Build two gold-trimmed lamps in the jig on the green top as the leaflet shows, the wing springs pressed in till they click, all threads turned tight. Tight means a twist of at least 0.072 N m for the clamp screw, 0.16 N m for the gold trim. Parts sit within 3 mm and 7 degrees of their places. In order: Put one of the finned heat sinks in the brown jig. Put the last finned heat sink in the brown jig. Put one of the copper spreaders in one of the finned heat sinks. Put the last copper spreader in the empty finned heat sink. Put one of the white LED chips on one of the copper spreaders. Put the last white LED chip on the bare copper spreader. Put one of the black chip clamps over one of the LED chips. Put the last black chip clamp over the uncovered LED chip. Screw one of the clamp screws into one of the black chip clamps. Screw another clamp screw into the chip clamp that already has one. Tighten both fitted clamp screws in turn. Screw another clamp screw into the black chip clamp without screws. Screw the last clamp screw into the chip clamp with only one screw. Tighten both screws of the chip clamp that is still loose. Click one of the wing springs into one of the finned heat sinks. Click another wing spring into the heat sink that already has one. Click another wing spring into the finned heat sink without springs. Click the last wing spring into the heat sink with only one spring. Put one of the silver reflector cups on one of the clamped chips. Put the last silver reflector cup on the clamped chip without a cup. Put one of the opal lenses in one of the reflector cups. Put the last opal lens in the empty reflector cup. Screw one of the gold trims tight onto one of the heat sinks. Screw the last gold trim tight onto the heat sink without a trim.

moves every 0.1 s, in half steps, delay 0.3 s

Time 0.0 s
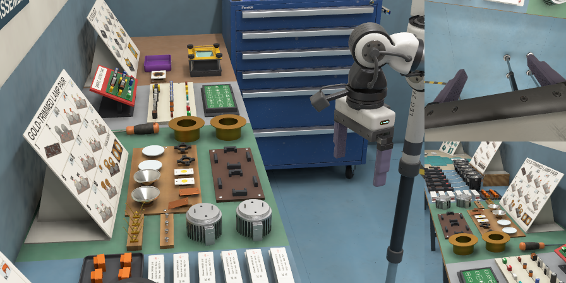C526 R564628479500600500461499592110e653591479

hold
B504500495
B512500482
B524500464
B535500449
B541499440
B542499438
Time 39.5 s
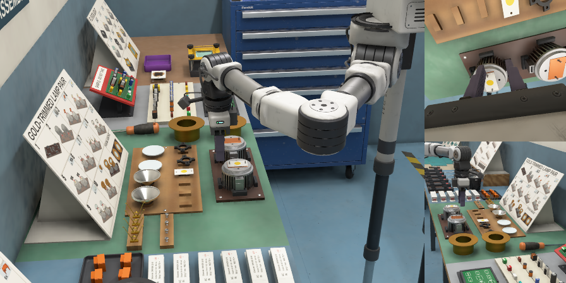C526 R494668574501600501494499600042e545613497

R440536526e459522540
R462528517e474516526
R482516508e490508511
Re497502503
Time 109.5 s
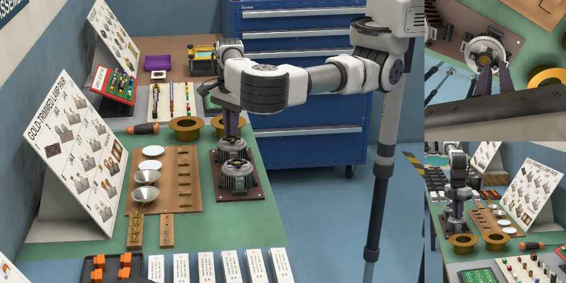C526 R510667607501600500417500556014e524602517

R500500500500376500500
R500500500500378500500
R500500500500378500500
R500500500500378500500
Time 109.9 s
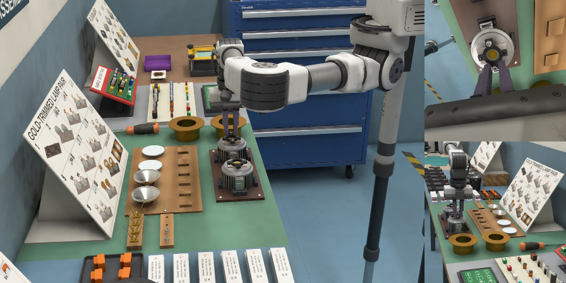C526 R510667607500600501404501470014e524600517

R500500500500378500500e501494502
R500498500499378498500
R500498500499376498500
R500498500500376500500
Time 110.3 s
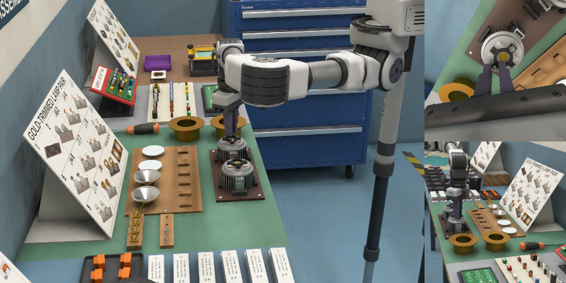C526 R510667607500600501473501404014e524598517

R500500500500378500500
R500500500500378500500e501492502
R500500500498378501500
R500500500499386498486
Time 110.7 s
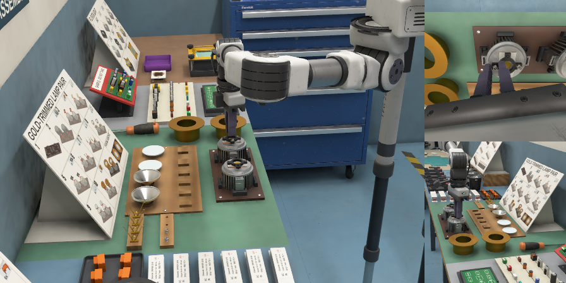C526 R510667607500600501559501419014e525595518

R500500500499426498500
R499502498500472500500
hold
R500500500500500500500
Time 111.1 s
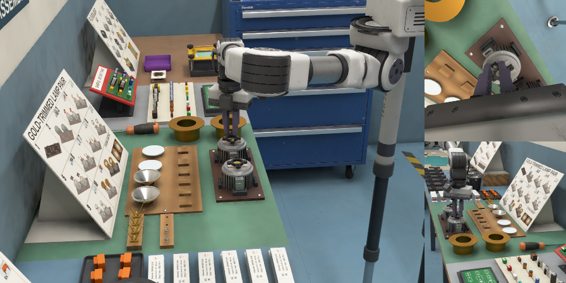C526 R509667607501600501598500478014e525593518

hold
hold
hold
R500500500500508500500
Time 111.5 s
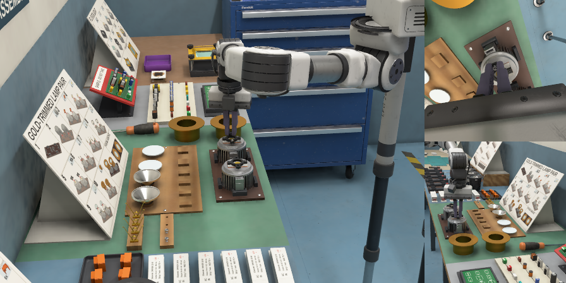C526 R509667607500600501599500484008e525592518

R500500500500550500500
R500500500500596500500
R500500500500618500500
R500500500500622500500e498518496
R500500500502622499500
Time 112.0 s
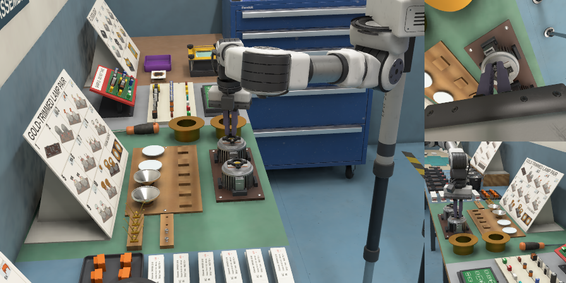C526 R509667607500600500592500460008e524593518

R500500500502622499500
R500500500501622502500
R500500500501624502500
R500500500500624500500
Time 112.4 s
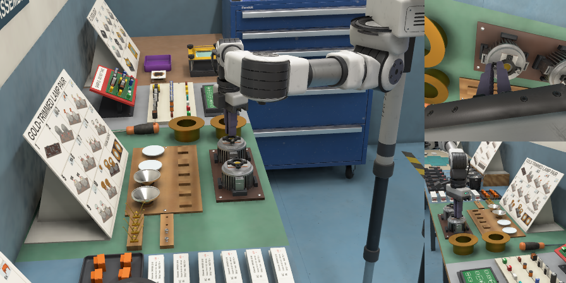C526 R509667607501600501516500401008e524597517

R500500500500622500500e498516501
R500500500500622500500
R500500500500624500500
R500500500500624500500
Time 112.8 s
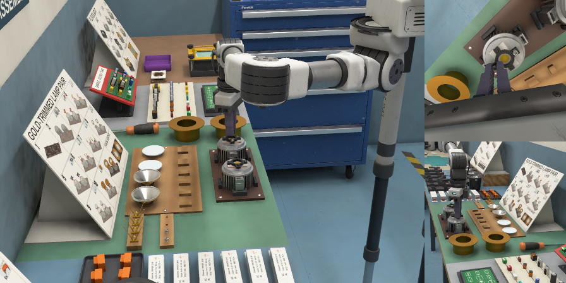C526 R509667607500600500441500419008e524599517

R500500500500622500500
R500500500500622500500
R500500500500622500500e499514498
R500500500500624500500
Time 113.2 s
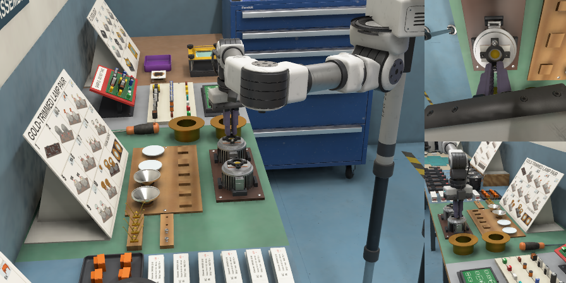C526 R509667607500600500400500495008e524601517

R500500500500624500500
R500500500500622500500
R500500500500622500500
R500500500500622500500e499512503
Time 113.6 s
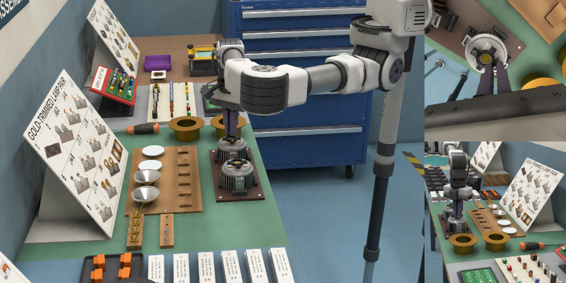C526 R510667607500600500434500575008e524603517

R500500500500624500500
R500500500500624500500
R500500500500622500500
R500500500500622500500
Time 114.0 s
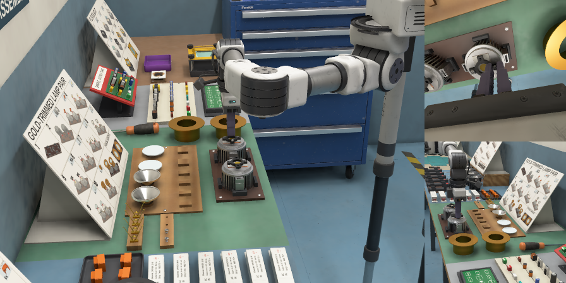C526 R510667606500600500528499596008e524604517

R500500500500616500510
R501500502500574500506
R501500502500528500500
hold
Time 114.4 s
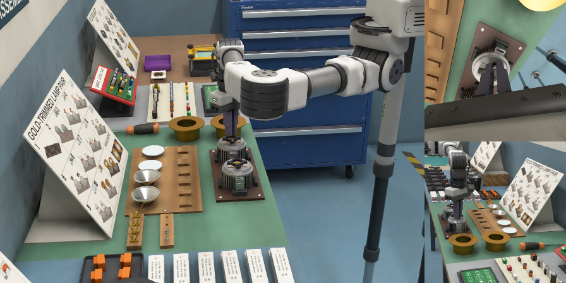C526 R510667606500600500587499549008e524605517

hold
hold
hold
hold
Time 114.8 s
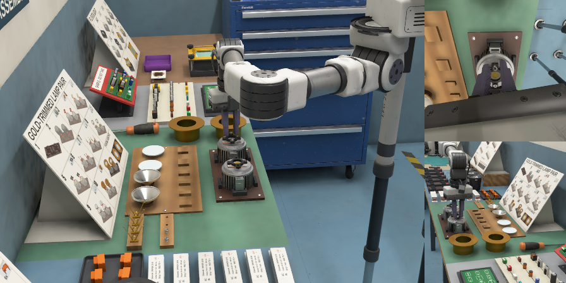C526 R510667607500600500596499528014e524605517

R500500500500450500500e500504500
R500500500500400500500
R499500498500378500500
R499500498500378500500
R500500500500378500500
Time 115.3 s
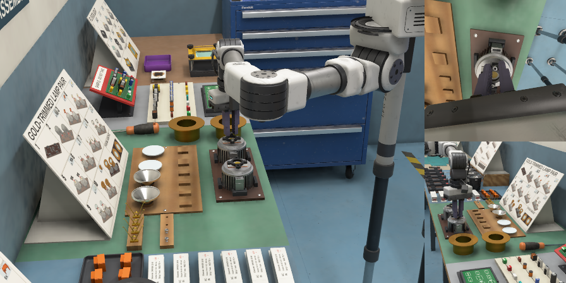C526 R510667607500600501581499559014e524605517

R500500500500378500500e500496500
R500498500500376500500
R500498500500376500500
R500500500499378498500
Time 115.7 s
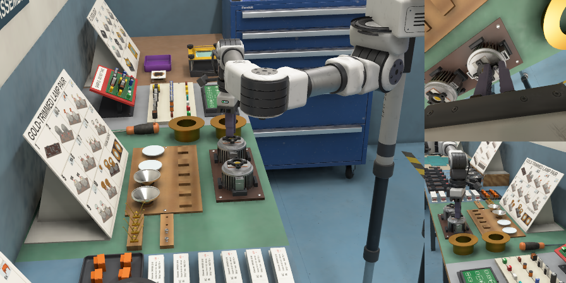C526 R510667607500600501493499600014e524603517

R500500500500378500500e499498503
R500500500500376500500
R500500500500376500500
R500500500500378500500
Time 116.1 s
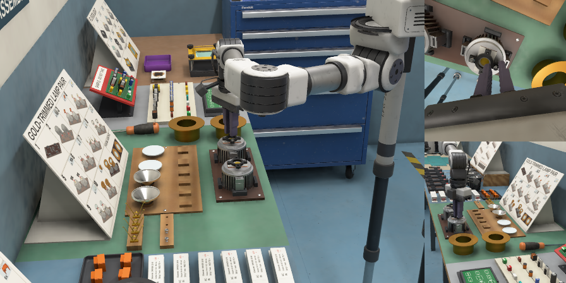C526 R509667607500600500418500557014e524602517

R501500502500378500500
R500500500500378500500
R500500500500376500500
R500500500500376500500e501498497
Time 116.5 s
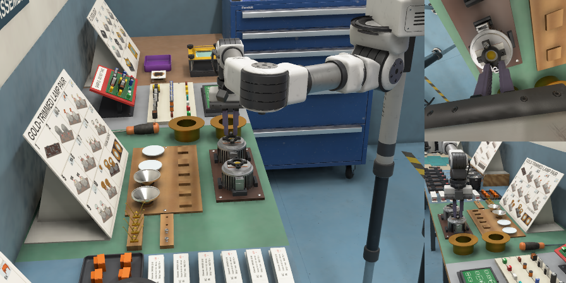C526 R510667607501600500404501471014e524600517

R500500500500378500500
R500500500500378500500
R500500500500378500500
R500498500500376500500
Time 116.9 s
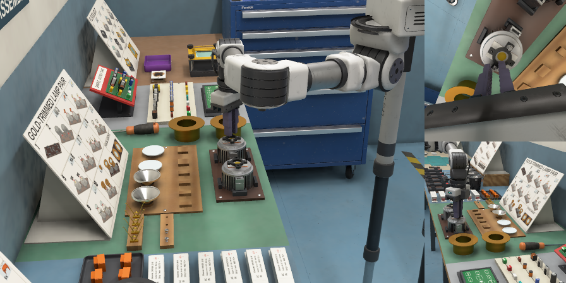C526 R510667607501600501453501412014e524599517

R500498500500376500500
R500500500500378500500
R500500500499378498500
R500500500499378498500
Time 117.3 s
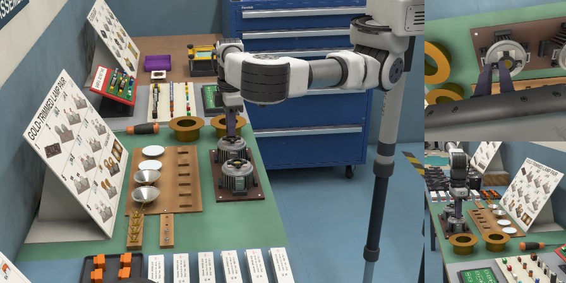C526 R509667607500600501540501408014e524596517

R500500500500386500486e502488504
R500500500500426500500
hold
hold
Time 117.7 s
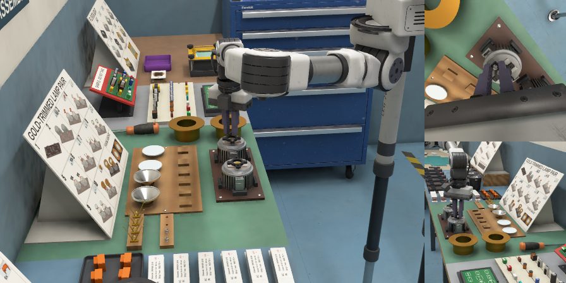C526 R509667607500600501596500471014e525593518

hold
R500500500500500500500
R500500500500508500500
R500500500500550500500
R500500500500594500500
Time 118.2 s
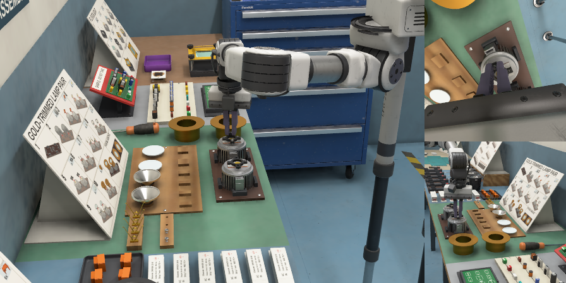C526 R509667607500600501599500483008e525593518

R500500500500618500500e498516496
R500500500501622502500
R500500500501622502500
R500500500500622500500
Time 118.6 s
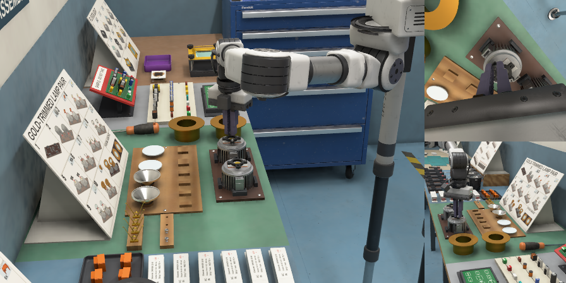C526 R509667607501600501574500433008e524595518

R500500500500624500500e498520496
R500500500500624500500
R500500500500622500500
R500500500500622500500
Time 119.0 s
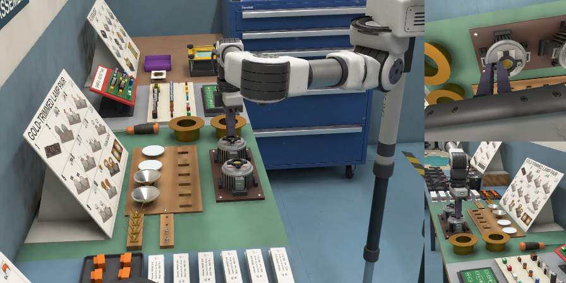C526 R509667607500600500482501402008e524598517

R500500500502624499500
R500500500502624499500
R500500500500622500500
R500500500501622502500
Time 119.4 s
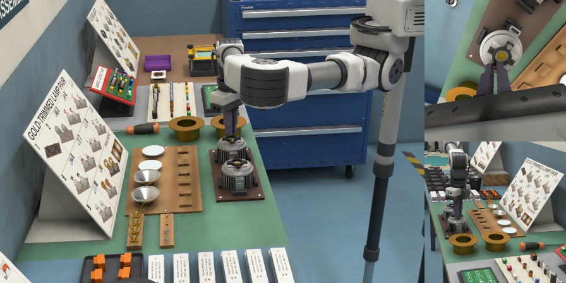C526 R509667607501600500412501452008e524600517

R500500500500622500500e499514498
R500500500500624500500
R500500500500624500500
R500500500502622499500
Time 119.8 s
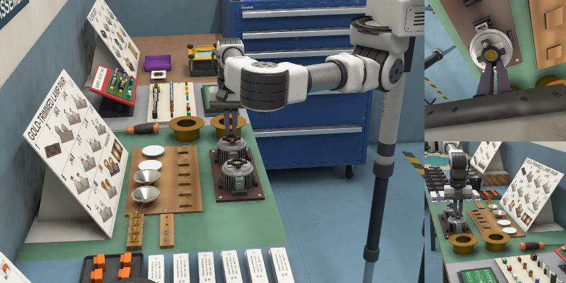C526 R509667607500600500404500528008e524601517

R500500500500622500500
R500500500500622500500
R500500500500624500500e499510503
R500500500500624500500
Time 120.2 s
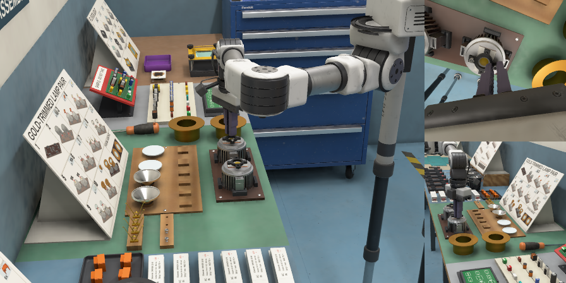C526 R510667607500600501462499592008e524603517

R500500500500622500500
R500500500500622500500
R500500500500624500500
R501500502500616500510
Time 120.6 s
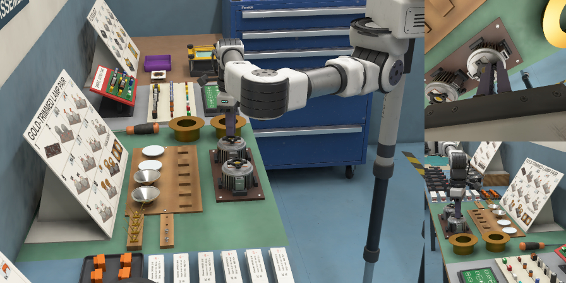C526 R510667606500600500558499582008e524605517

R501500502500572500506
R500500500500528500500
hold
hold
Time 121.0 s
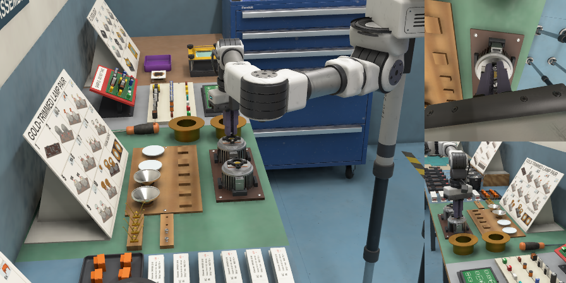C526 R510667607500600500595499530008e524605517

hold
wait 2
R500500500500454500500
R500500500500406500500e499502503
R500500500500386500500
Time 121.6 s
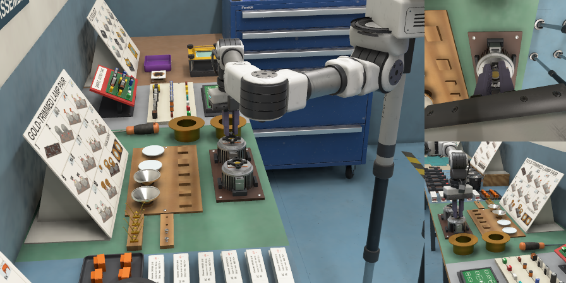C526 R510667607500600500596499528014e524605517

R500502500500386500500
R500502500500386500500
R500500500500386500500
R500500500500386500500
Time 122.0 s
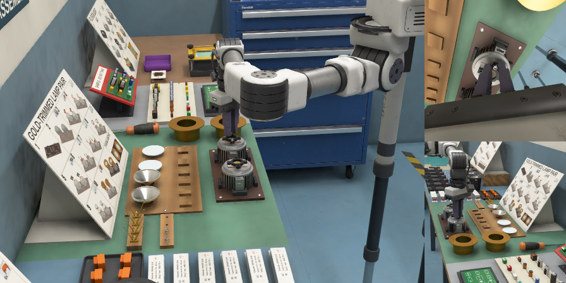C526 R510667607500600500560499580014e524605517

R500500500500386500500
R500500500500386500500e500500500
R500500500500386500500
R500500500500386500500
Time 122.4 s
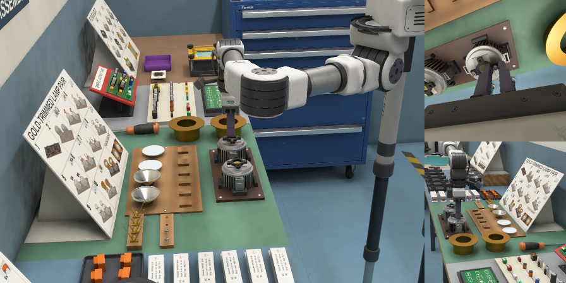C526 R510668607500600500482500598014e524603517

R500500500500386500500
R500500500500386500500
R500500500502386499500
R500500500502386499500
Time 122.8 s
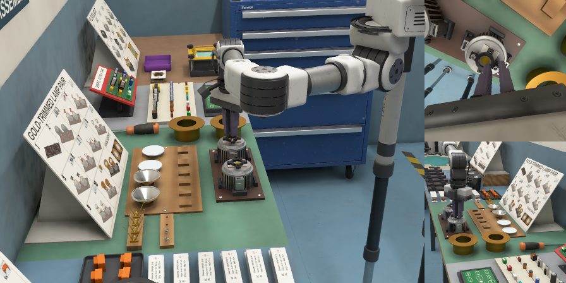C526 R510668606500600500415500553014e524602517

R500500500500386500500
R500500500500386500500e500494504
R500500500500386500500
R500500500500386500500
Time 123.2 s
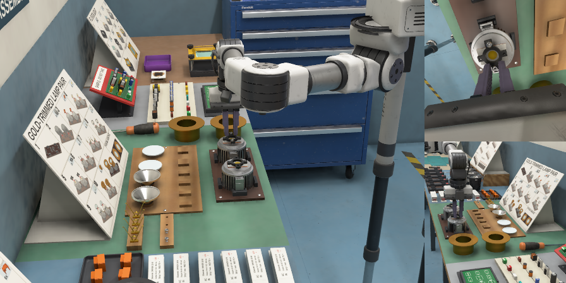C526 R510668607500600501407501463014e524600517

R500500500499386498500
R500500500499386498500e499494503
R500500500500386500500
R500500500500386500500
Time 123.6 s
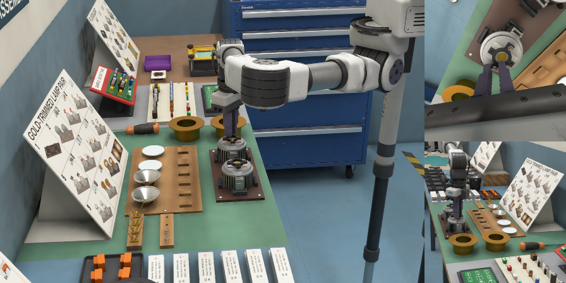C526 R510668607500600501456501410014e524598517

R500500500500386500500
R500500500500386500500e500492504
R500500500500386500500
R500500500499386498500
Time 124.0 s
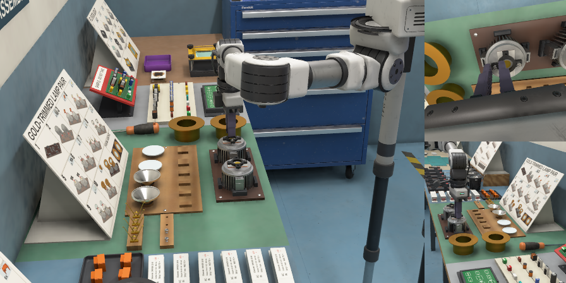C526 R509667607500600501537501407014e524596517

R500500500499394498486
R500500500500432500500
R500500500500474500500
hold
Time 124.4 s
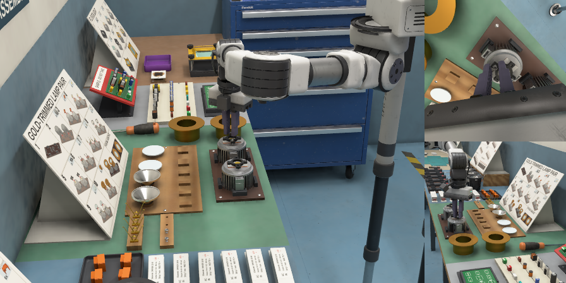C526 R509667607501600501593500464014e524594518

R500500500
hold
hold
hold
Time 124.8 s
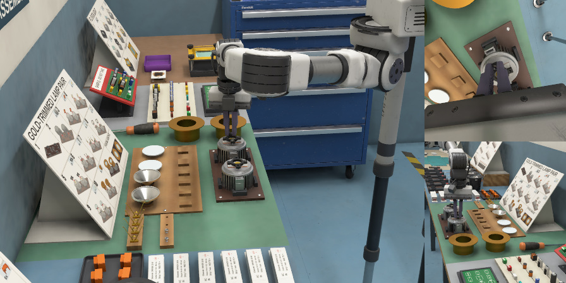C526 R509667607501600501599500484008e525593518

R500500500500508500500
R500500500500550500500
R500500500500594500500e497516499
R500500500500618500500
R500500500501622502500
R500500500501622502500
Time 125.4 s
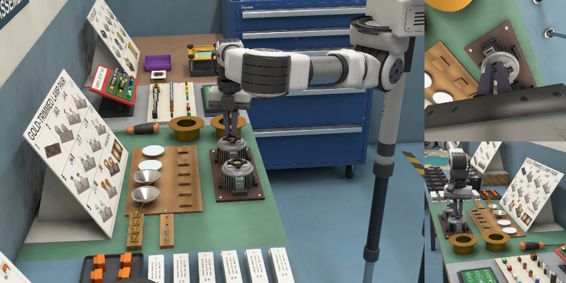C526 R509668607501600501587500451008e524595518

R500500500500622500500
R500500500500624500500e499516498
R500500500502624499500
R500500500502624499500
